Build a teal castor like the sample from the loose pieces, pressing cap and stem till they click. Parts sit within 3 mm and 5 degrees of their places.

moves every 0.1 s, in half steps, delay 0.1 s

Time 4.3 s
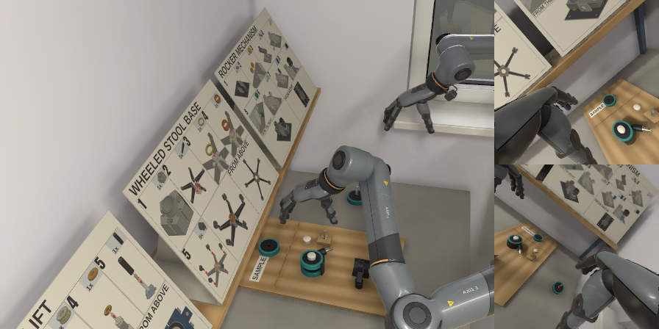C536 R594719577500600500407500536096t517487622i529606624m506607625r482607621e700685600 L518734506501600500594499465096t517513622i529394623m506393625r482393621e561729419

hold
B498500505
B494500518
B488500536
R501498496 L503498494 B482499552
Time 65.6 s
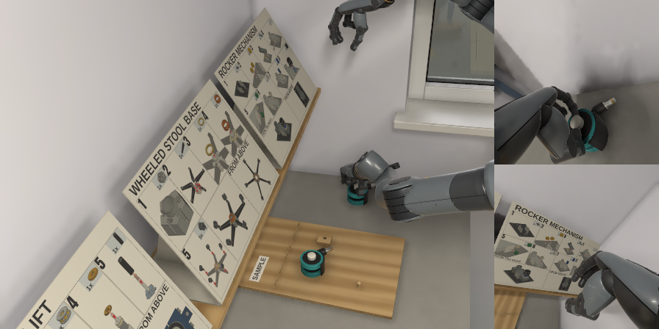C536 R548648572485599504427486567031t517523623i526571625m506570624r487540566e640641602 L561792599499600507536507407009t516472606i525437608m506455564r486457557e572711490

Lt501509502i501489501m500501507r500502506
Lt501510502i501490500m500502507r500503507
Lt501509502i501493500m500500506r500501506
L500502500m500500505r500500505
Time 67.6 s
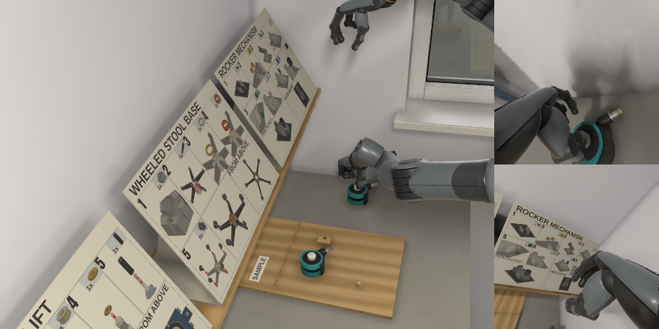C536 R549648571484599504427486567031t517523623i526571625m506570624r487540566e640641602 L561789605500600499536499407019t517478605i526429609m506456575r487460566e578705501

hold
Lt501502504
L497528500
hold
L499520501t501503505
L499496501
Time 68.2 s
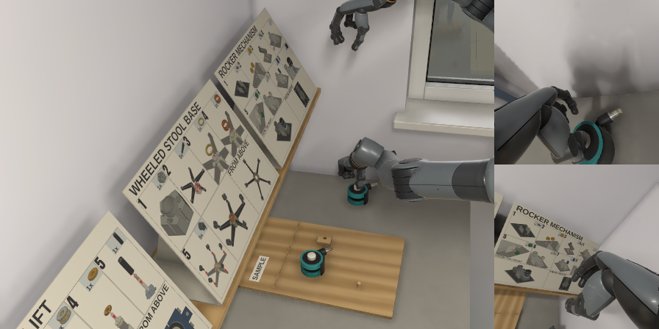C536 R549648571484599504427486567031t517523623i526571625m506570624r487540566e640641602 L561789605500600499535499406019t517478606i526429609m506456575r487459566e578705501

L497466497t501503505
L489436485t501503503
L481420464t500500499e434456448
R502496491 L470432438t499498497e430456431
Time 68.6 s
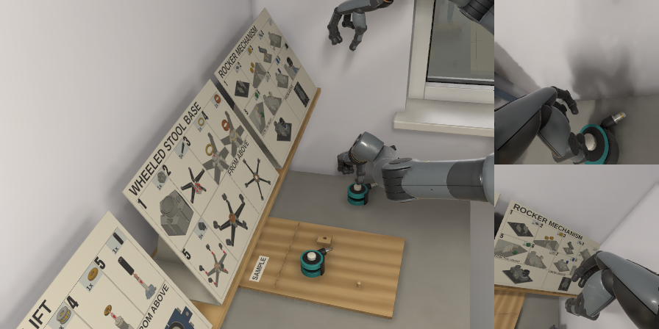C536 R548649573485599504427486567031t517523623i526571625m506570624r487540566e640641602 L560782604500600499536499407022t518481611i526429609m506456575r487459566e571702496

L459450420e436464415
L453468412e446470411
L452478413e457474413
L459482423e469476424
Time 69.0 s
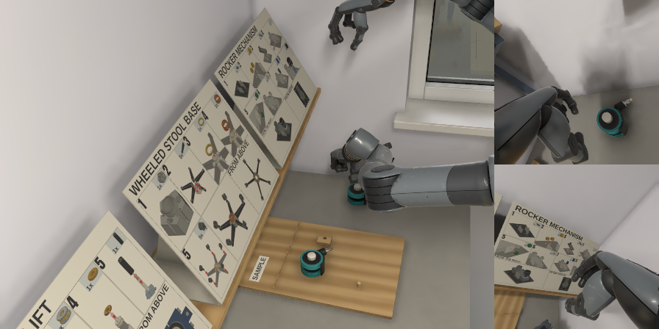C536 R548648571485599504427486567031t517523623i526571625m506570624r487540566e640641601 L552770588499600500536501407020t517479608i526429609m506456575r487459566e557694479

R503500500 L470484441e480480444
R503500500 L486492468e491488471
Le498496493
hold
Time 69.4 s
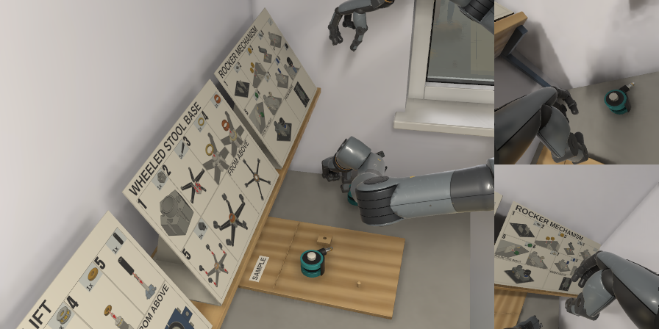C536 R548648571485599504427486567031t517523623i526571625m506570624r487540566e640641602 L545767575500600500536500407020t517479608i526429609m506456575r487459566e553690466

hold
hold
hold
hold
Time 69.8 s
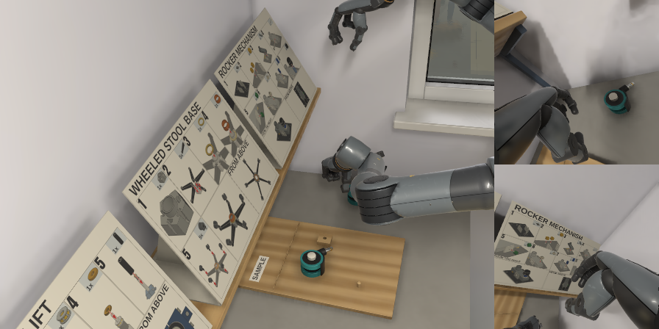C536 R548648572485599504427486567031t517523623i526571625m506570624r487540566e640641602 L545767575500600500536500407020t517479608i526429609m506456575r487459566e553690466

hold
hold
hold
hold
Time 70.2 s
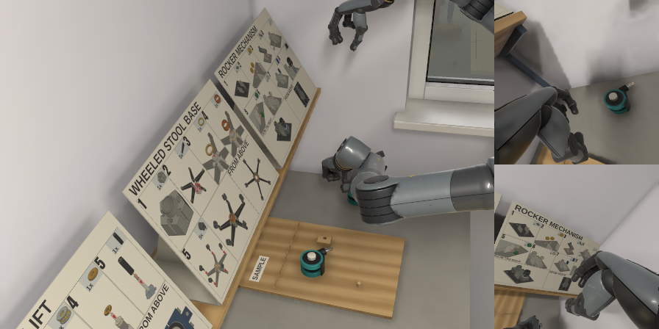C536 R548648572485599504427486567031t517523623i526571625m506570624r487540566e640641602 L545767575500600500536500407020t517479608i526429609m506456575r487459566e553690466

hold
hold
hold
hold
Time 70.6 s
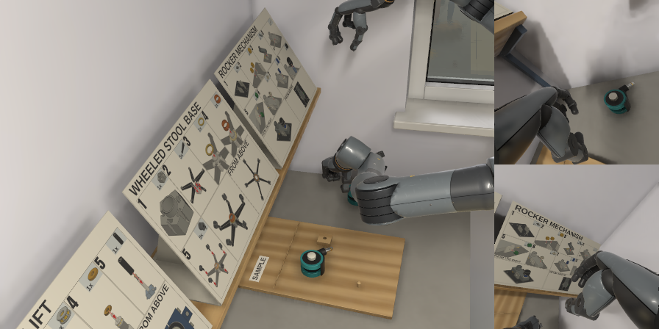C536 R548648572485599504427486567031t517523623i526571625m506570624r487540566e640641602 L545767575500600500536500407020t517479608i526429609m506456575r487459566e553690466

hold
hold
hold
hold
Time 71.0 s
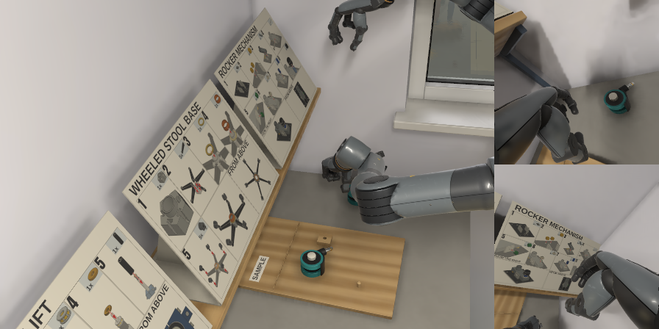C536 R548648572485599504427486567031t517523623i526571625m506570624r487540566e640641602 L545767575500600500536500407020t517479608i526429609m506456575r487459566e553690466

done
